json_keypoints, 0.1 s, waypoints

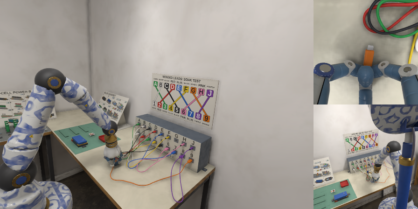R 458 32 0, 16 14 -98, 34 -94 -8, 9, tips 0 -7 133, 6 7 133, 18 -10 106. Base. Camera 30 -677 561, 70 67 -24, 70 -71 6
{"arm": {"points": [438.5, 15.3, 117.1, 453.3, 45.6, 1.1, 463.1, 18.5, -1.2], "thumb": [0.0, -7.3, 132.6], "index": [6.2, 7.1, 132.8], "middle": [17.8, -10.4, 106.4]}, "base": [0.0, 0.0, 0.000]}

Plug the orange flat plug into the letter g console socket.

{"arm": {"points": [438.6, 14.3, 113.9, 455.0, 40.6, -2.4, 461.8, 21.8, -4.0], "thumb": [0.0, -2.5, 130.0], "index": [2.6, 0.6, 130.0], "middle": [18.7, -10.8, 103.7]}}
